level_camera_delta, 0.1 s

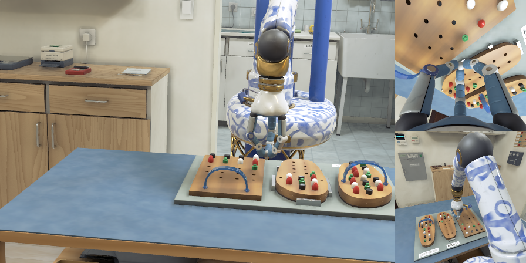R 178 384 1400, -1 100 0, 98 1 21, 9, tips 0 -12 147, 12 7 147, -11 6 146. Base. Camera 1269, 1 24 97, 100 -3 0

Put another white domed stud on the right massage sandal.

R546500477499492499491t500506497i492495496m506496497 B500500500
